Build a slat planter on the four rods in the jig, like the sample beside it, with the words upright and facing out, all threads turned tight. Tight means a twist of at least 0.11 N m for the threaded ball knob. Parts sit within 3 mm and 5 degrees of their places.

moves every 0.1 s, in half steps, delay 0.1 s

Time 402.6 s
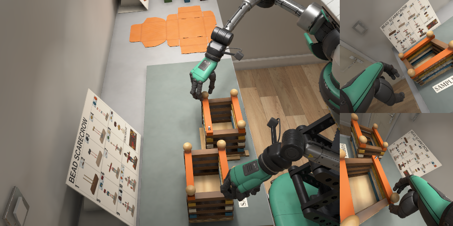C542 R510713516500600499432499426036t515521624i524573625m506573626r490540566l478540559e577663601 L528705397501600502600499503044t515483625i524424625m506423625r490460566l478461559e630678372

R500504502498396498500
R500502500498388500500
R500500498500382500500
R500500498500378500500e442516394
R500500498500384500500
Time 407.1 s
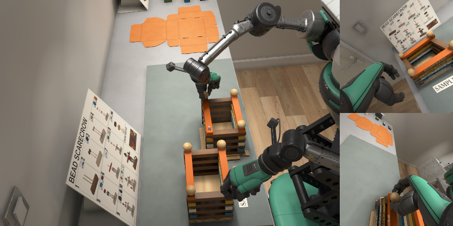C542 R510714516499600500544500590022t514528624i524565625m506564626r490542556l478541551e564657545 L528705397501600502600499503044t515483625i524424625m506423625r490460566l478461559e630678372

R500496500500498500500t501508498i499497499m500495498
R500496500500492500500t500501500i500499500m500499500
R500496500500474500500t500499500i500501500m500501500
R500498502500452500500t500498500i500501500m500501500
R500498502500420500500t500498500i500502500m500502500
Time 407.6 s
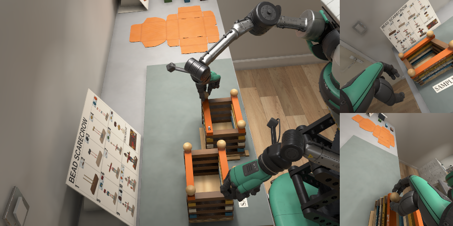C542 R510714516499600500537500593024t514527624i524566625m506565626r490542556l478541551e564656546 L528705397501600502600499503044t515483625i524424625m506423625r490460566l478461559e630678372

R500498502498394500500t500498500i500503500m500502500
R502498500498378500500t500495500i500505500m500507499r500499502l500499502
R502498500500376500500t500496500r500498506l500499503e528460594
R502500500500376500500i500503500m500504499
R502500500500376500500l501499505e534488608
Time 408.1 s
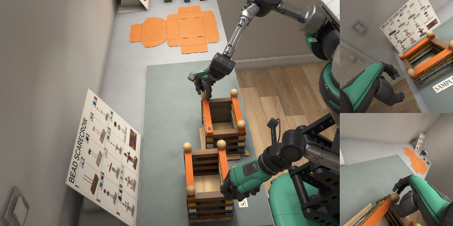C542 R510714516499600499450501586035t514522624i524571625m506572625r490541558l478541553e569646564 L528705397501600502600499503044t515483625i524424625m506423625r490460566l478461559e630678372

R502502500500376500500r500500502
R502500502500376500500t501500500r500500502l501499504e536522610
R502500502500382500500r500500502l500500502
R502500502498388500500r500500502
R500502502498396498500r500500502l500500501e518548562
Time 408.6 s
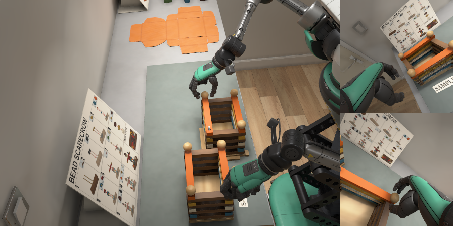C542 R510713516499600499400499496037t515521624i524572625m506573625r490540564l479539559e577648590 L528705397501600502600499503044t515483625i524424625m506423625r490460566l478461559e630678372

R498502502498404498500
R498500500498408500500e496562530
R498502500498406500500e482582516 Le500500498
R498502504500402498500
R498502504500396498500
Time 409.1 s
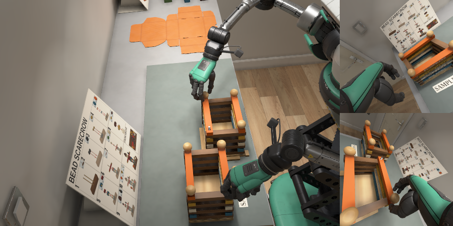C542 R510713516499600499438499422037t515521624i524572625m506573625r490540566l479539560e578663601 L528705397501600502600499503044t515483625i524424625m506423625r490460566l478461559e630679372

R500502500500388498500
R500502498500382500500
R500500498498376500500e442520396
R500500498500382500500
R502498498500394500500
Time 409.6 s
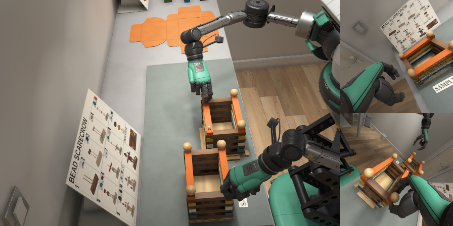C542 R510713517500600499530499405037t515521624i524572625m506573625r490540566l479539560e566674586 L528705397501600502600499503044t515483625i524424625m506423625r490460566l478461559e630679372

R502500498502422500500
R502498500502458500500
hold
hold
R500500502
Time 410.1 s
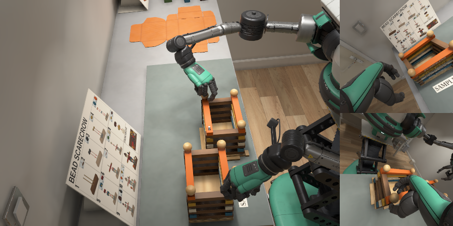C542 R510713516500600499577499436037t515521624i524572625m506573625r490540566l479539560e560675567 L528705397501600502600499503044t515483625i524424625m506423625r490460566l478461559e630679372

hold
Rt500502500i500498500m500498500
R500500500500502500500t500505500i500495500m500496500
R500500500500504500500t500505500m500496500
R500500500500506500500t500505500i500495500m500496500
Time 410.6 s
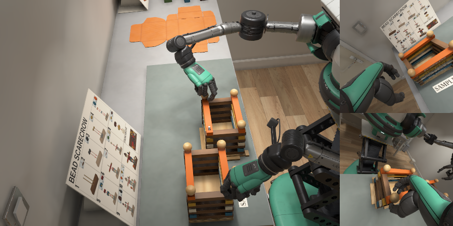C542 R510713516500600499576499436033t515523624i524570625m506571625r490540566l479539560e560675567 L528705397501600502600499503044t515483625i524424625m506423625r490460566l478461559e630679372

R500500500500508500500t500504500i500495500m500496500e502492508
R500500500500510500500t500499500i500495500m500496500
R502498500500516500500i500497500m500496500
R502500500500536500500t500505499i499497499m500499500
R500500502500560500500t502519495i498493498m500494498r500500498l500500498
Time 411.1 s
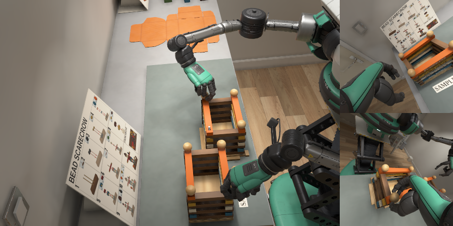C542 R510714516500600499571499429025t515524625i524564626m506565625r490540566l479539560e561674570 L528705397501600502600499503044t515483625i524424625m506423625r490460566l478461559e630678372

R500500504500588500500t503530490i498488496m500490495r500500497e532498598
R500498502500608500500t504532488i498485495m500487494l501500497
R502498500500620500500i497484494m500487494r500500497e558476604
R502498500500620502500m499486494r500500497l501501498
R502498500498612502500l501501498e552448560
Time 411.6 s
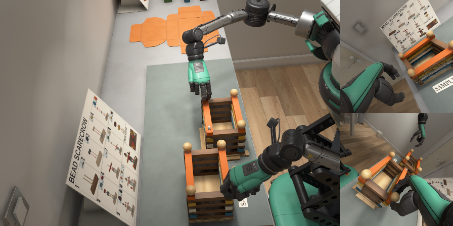C542 R510714516501600500490500400021t515529624i524564625m506564625r490540562l479539556e573670597 L528705397501600502600499503044t515483625i524424625m506423625r490460566l478461559e630678372

R500496500498602502500r500500497l500500498
R500498500498596500500l500500498
R500498498500594500500r500501497l500500498e516440492
R500498500500594500500
R500498500502598500500l500501498
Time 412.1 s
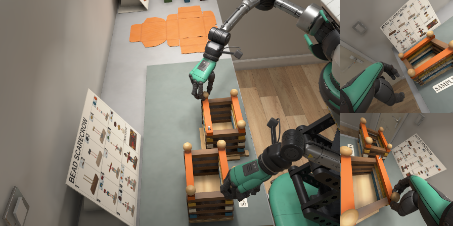C542 R510714516500600498422499437020t515529624i523564625m505564625r491540558l479540553e579660601 L528705397501600502600499503044t515483625i524424625m506423625r490460566l478461559e630679372

R500498500502606500500e482452442
R500498500502612500500r499501499
R498498500502618500500e468460406
R498496500502614500500
R500496500502602500500r500502499l500501499e472484408
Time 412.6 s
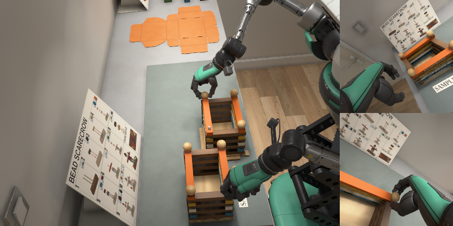C542 R510714516500600498403500523020t515529624i523564625m505564624r490542557l478541552e574648585 L528705397501600502600499503044t515483625i524424625m506423625r490460566l478461559e630678372

R500496500502574500500
R500496502502538500500
hold
hold
R500496502500514500500
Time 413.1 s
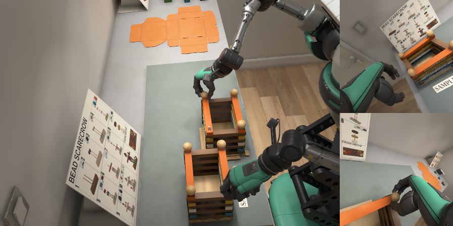C542 R510714516499600499428500570020t515528624i523564625m505564625r490543556l478542551e570646571 L528705397501600502600499503044t515483625i524424625m506423625r490460566l478461559e630679372

R500496500500526500500
R500496500500534500500
R500496500500534500500
R500498502500536500500e494502470
R500496502500536500500
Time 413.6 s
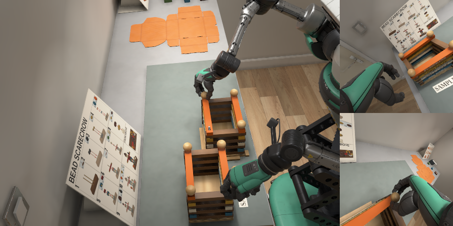C542 R510714516499600499444500583020t515528624i523564625m505564625r490543556l478542551e568648566 L528705397501600502600499503044t515483625i524424625m506423625r490460566l478461559e630679372

R502496502500534500500
R502498502500534500500
R502498502500534498500
R502496500500534498500
R500496500500534500500
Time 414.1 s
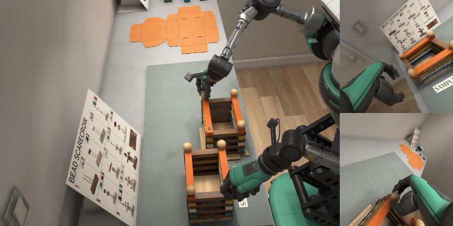C542 R510714516499600499472501596020t515528624i523564625m505564625r490543556l478542551e566650560 L528705397501600502600499503044t515483625i524424625m506423625r490460566l478461559e630678372

R502498502500534500500
R502498502500534500500e496508474
R502498500500536500500
R502496500500536500500
R502496500500534500500
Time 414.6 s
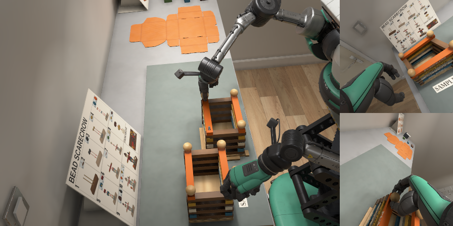C542 R510714516499600499502501600020t515529624i523564625m505564625r490543556l478542551e565653553 L528705397501600502600499503044t515483625i524424625m506423625r490460566l478461559e630679372

R502498500500534500500
R502498500500534500500
R502496500500534500500e498510476
R502498500500534500500e500504470
R502498500500534500500e504498466
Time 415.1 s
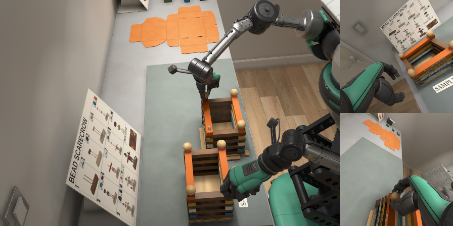C542 R510714516499600499532501595020t514529624i523564625m505564625r490543556l478542551e564657548 L528705397501600502600499503044t515483625i524424625m506423625r490460566l478461559e630678372

R502498500500536500500e506498464
R502498500500536500500e508498466
R502496500500532500500e504502464
R502496500500520500500
hold
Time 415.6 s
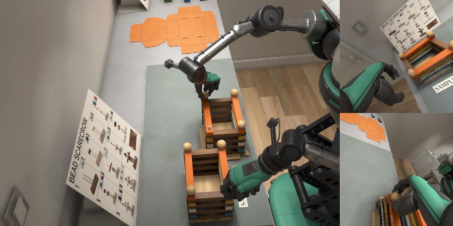C542 R510714516499600500559501581020t512529624i523564625m505564625r490543556l478542551e565657539 L528705397501600502600499503044t515483625i524424625m506423625r490460566l478461559e630678372

hold
hold
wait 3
R500494500
Rt508529489i498484495
hold
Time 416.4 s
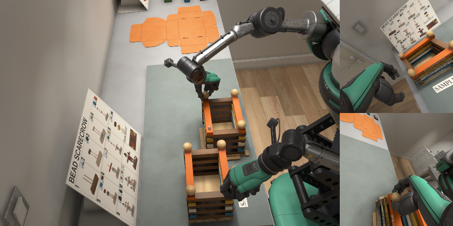C542 R510714516499600500561501579020t512529624i523564625m505565625r490543556l478542551e565657539 L528705397501600502600499503044t515483625i524424625m506423625r490460566l478461559e630678372

hold
R502496500500498500500t504516496i498492498m500492497
R502494500500492500500t499500500i499500500m500499500
R502494500500476500500t500499500i499501500m500501500e502486516
R504496500500456500500t500499500i500502500m500502500e502478532
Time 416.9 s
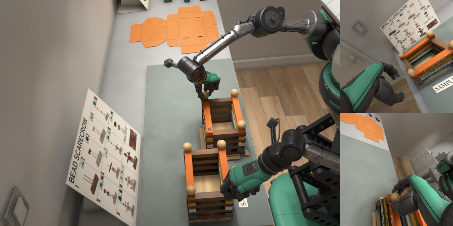C542 R510714516499600500558501582023t512527624i524564626m505565625r490543556l478542551e566657539 L528705397501600502600499503044t515483625i524424625m506423625r490460566l478461559e630678372

R504496500500432500500t500499499i500502499m500502499e504470550
R504498500500414500500t500499499i500502499m500503499
R502498500498406500500t501494500i500506500m500506500r500498504l500499503
R502500500500404500500t502495500m501504500
R502500500500404500500t502497501m501503501r500498507l501498506e516470574
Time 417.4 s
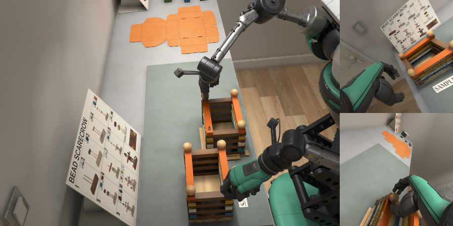C542 R510713516499600499494501600033t513522624i524570625m505571625r490542558l478541552e567648550 L528705397501600502600499503044t515483625i524424625m506423625r490460566l478461559e630678372

R502500500500406500500r500500504l500499503
R500498500498416500500t501501500r500500504l500500503
R500498500500430500500r500500502l500500502
R502498500500458500500t501500500r500500502
R502500500r500500502
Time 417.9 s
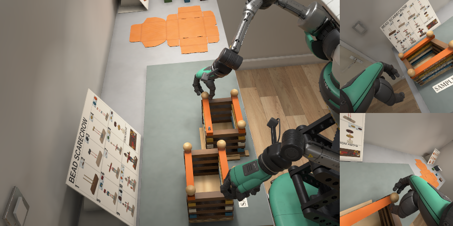C542 R510713516499600499429500571036t514521624i524572625m506573625r490541564l478540557e571643568 L528705397501600502600499503044t515483625i524424625m506423625r490460566l478461559e630678372

Rl501500501
Rr500499501
hold
Rl500499501
R500502502
hold
R500502502
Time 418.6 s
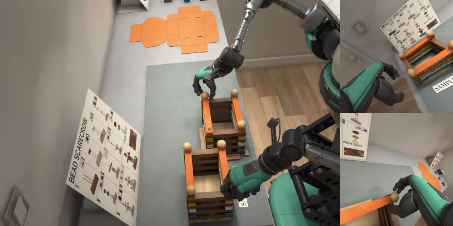C542 R511713516499600499428500569036t515521624i524572625m506573625r490540566l479539559e572643570 L528705397501600502600499503044t515483625i524424625m506423625r490460566l478461559e630678372

hold
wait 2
R500500500500502500500t500505500i500495500m500495500
R498500500500504500500
R500500500500506500500t500505500i500494500m500495500
R500498500500508500500t500505500i500494500m500495500
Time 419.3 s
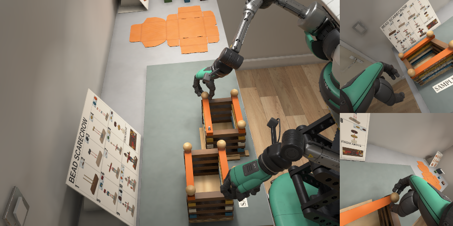C542 R510714516499600499429500570028t515525624i524568626m506568626r490540566l479539559e571643570 L528705397501600502600499503044t515483625i524424625m506423625r490460566l478461559e630678372

R500498500500510500500i500494500m500495500
R500498500500516500500t500499500i500499500m500494500
R500500500500538500500t501507498i499496498m500497498
R500500500500558500500t502520494i498491497m500493496r500500498l500500498
R500498498500560500500t504531489i497485495m500489494r500500497l501500497e488512450
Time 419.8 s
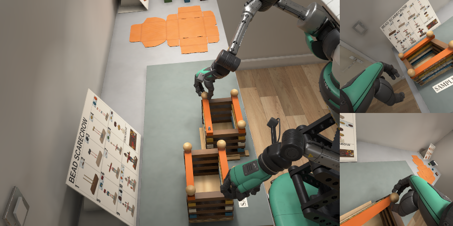C542 R510714516499600499445501583023t514526624i524564625m506564625r490540566l479539559e570644566 L528705398501600502600499503044t515483625i524424625m506423625r490460566l478461559e630678372

R500498500500552500500t506532488i497484495m500487494
R500498502500546500500m499486494r500500497l501501497
R502496502500544500500t510530489m499485494r500500497
R502496500500534500500t511531488l500500498
R502498500500522500500t512531488r500500497l500500498
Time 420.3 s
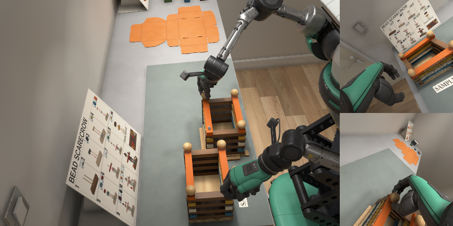C542 R510714516499600499485501599020t509528624i524563625m506565625r490540561l479540555e567648556 L528705397501600502600499503044t515483625i524424625m506423625r490460566l478461559e630679372

R500498500500516500500
R502498500500494500500t513531488r500501497l500501498
hold
hold
Rt512531488i497484494r499501499l500501499
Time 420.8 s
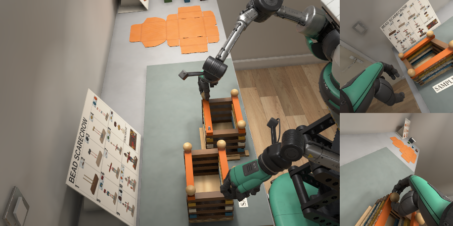C542 R510714516499600499487501599020t512528624i524563625m507564625r490541558l479540552e567649555 L528705397501600502600499503044t515483625i524424625m506423625r490460566l478461559e630679372

hold
R500498500t506516496i499492498m499492497 L502496516502490500500t500499500i500501500m500501500
Rt499500500i501500500m500499500r501499500l500499501 L504490544506474500500
R500496500t500499500i500501500m500501500 L506484574508458502500
R500496500t501499500i499502500m500501500 L510482596512444504500
R500496500t501499500i499502500m500502500 L512490610514436506500
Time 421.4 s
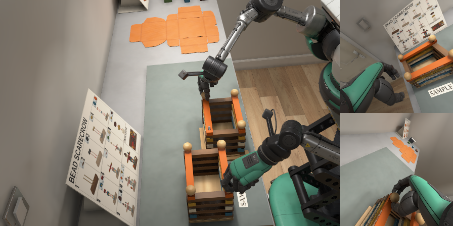C542 R510714516499600499487501599024t510526624i525565626m507566626r491541557l478540552e567649555 L529703405500600505598499519043t515482625i524425625m506424625r490460566l478461559e628676373

R500494500t501498500i500502500m500502500 L512506614514432506500e432440524
R500478502t502492499i500509499m500508499r500499502l501500502 L510518614512432508500e418428536
R500452502t503491500i500510499m500509499r499501505l501498503 L510524614512432508500
R496438524500484500500t502493500m500507500r499500505l501499505 L512530612512434510500
R490444560500456500500t502498500i500503500r500499504 L512536610510434512500
